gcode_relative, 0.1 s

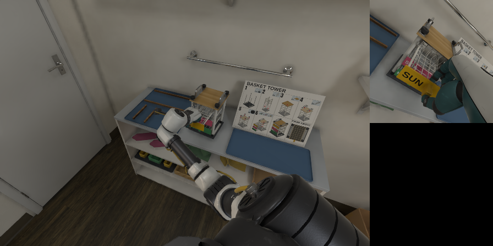R 483 -504 208, 8 -30 -95, 27 -91 31, 13, tips 15 28 124, 15 66 125, 7 45 62, -10 43 56, -22 41 51. Base. Head -43 43. Camera 52 -61 786, 53 -50 -68, -68 -73 0

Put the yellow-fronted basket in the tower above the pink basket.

G91 G1 X1.6 Y-4.5 Z0.1 A0.0 B0.0 C0.0 S0.0
